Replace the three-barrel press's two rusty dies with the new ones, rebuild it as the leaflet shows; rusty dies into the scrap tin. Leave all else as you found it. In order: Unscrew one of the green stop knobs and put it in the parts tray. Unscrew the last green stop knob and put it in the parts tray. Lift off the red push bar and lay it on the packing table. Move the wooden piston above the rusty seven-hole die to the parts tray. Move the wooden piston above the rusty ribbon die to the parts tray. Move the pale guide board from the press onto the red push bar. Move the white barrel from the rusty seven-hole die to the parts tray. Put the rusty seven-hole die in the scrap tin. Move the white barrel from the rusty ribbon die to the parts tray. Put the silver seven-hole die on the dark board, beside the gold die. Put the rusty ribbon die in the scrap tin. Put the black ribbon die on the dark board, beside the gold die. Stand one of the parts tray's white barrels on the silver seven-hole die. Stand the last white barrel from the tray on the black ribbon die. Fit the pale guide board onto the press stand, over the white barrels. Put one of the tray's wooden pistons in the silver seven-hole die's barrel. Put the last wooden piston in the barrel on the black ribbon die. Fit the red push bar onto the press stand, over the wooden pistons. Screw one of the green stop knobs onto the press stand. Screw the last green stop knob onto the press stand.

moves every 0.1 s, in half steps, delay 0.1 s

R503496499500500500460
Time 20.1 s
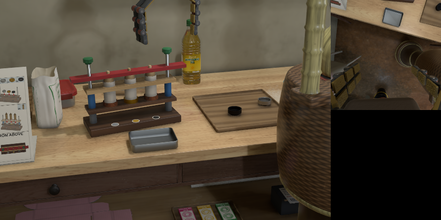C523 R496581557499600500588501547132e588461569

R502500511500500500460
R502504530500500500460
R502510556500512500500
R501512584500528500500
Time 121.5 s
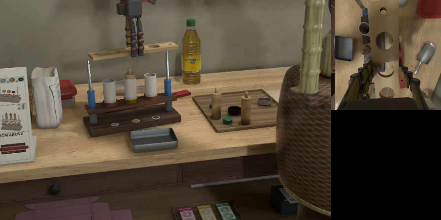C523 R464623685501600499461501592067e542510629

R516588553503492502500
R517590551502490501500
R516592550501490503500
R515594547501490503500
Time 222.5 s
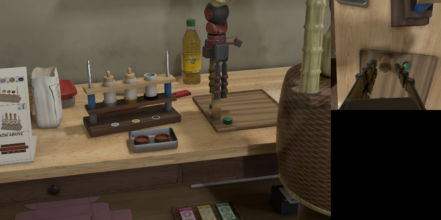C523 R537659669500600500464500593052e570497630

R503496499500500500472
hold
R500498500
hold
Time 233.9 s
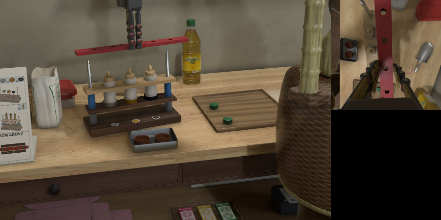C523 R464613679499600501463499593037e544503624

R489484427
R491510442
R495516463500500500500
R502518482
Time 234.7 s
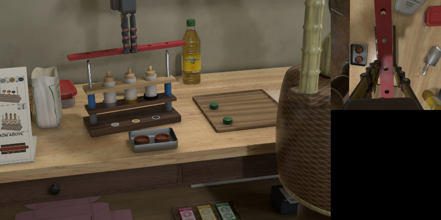C523 R461614664500600500464500593037e544498616

hold
R501508498
R501524498
R503536499
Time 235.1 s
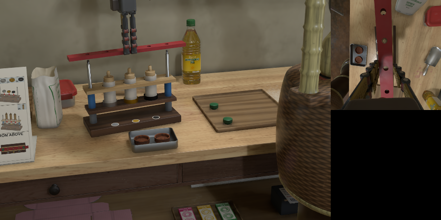C523 R461616664500600500464500593037e543499616

R503538499
R503542499
R504544498
R506538499
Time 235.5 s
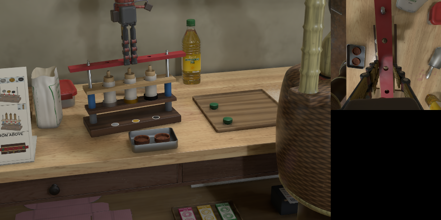C523 R461625664500600500464500593037e541503617

R503528499
R503524499
R503520499
R504512498
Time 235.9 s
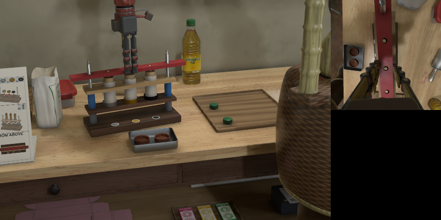C523 R461633664500600500464500593037e539507619

hold
R506496499
hold
R503498499500500500515
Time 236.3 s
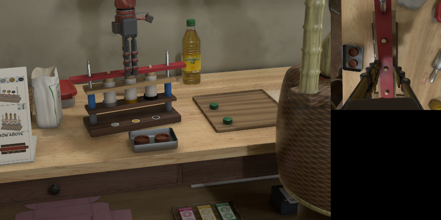C523 R461634664500600500464500593037e539508619

hold
hold
hold
hold
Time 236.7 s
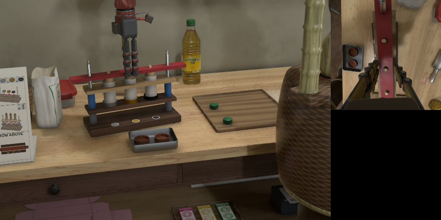C523 R461634664500600500464500593043e539508619

hold
hold
hold
R503480499
R506462499
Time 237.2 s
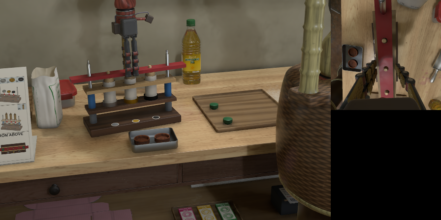C523 R461634664500600500464500593052e539508619

R519444496500500500497
R537440490
R563454486500496500500
R588476480500492500500
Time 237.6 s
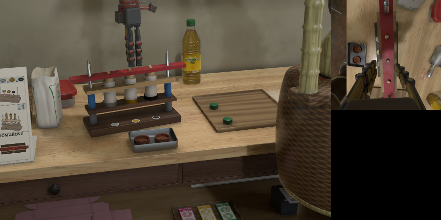C523 R465623663500600500464499593052e543501617

R606500475498486499500
R607510473498478499500
R606526475498468499500
R603538480499460497500
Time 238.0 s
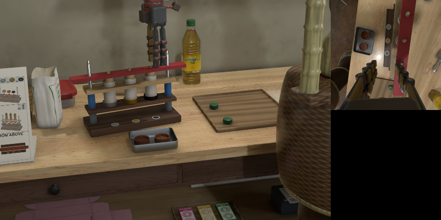C523 R487624658499600500452499588050e555490613

R600550488499458497500
R599554494500458500500
R598558498500458500500
R596558502500458500500
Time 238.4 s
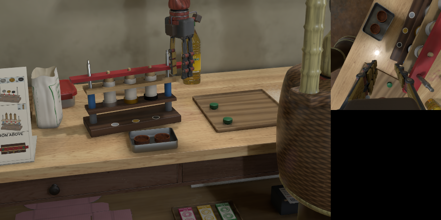C523 R507636656499600500428499569049e562487614

R593560502500456500500
R592562501500454500500
R590566500501462498500
R587570501501474498500
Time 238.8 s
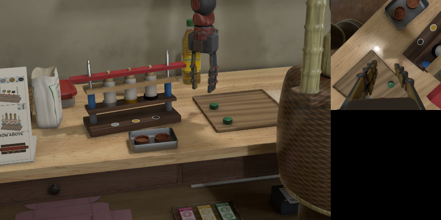C523 R524648657499600500411499546049e567490619

R583570500500484500500
R577568499500490500500
R557556500
R538542500
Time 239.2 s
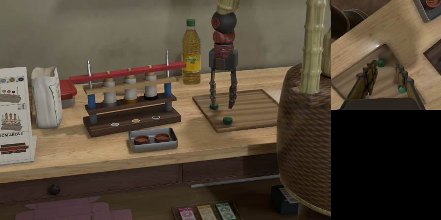C523 R543665657500600499405500532049e569497627

R519524500
R508512498
R501504498
hold
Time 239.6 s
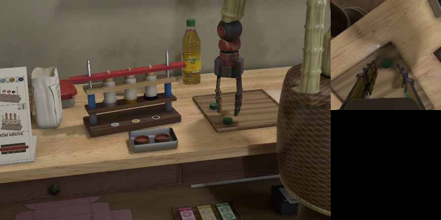C523 R546670657500600500405500532049e569502631

hold
hold
R503514499
R502532501
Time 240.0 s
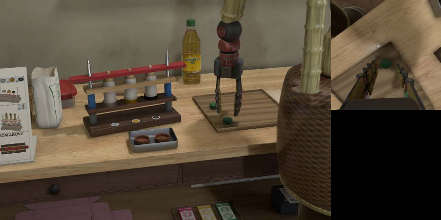C523 R546671657500600500405500532049e569502631

R503540499
R502534501
R503518499
hold
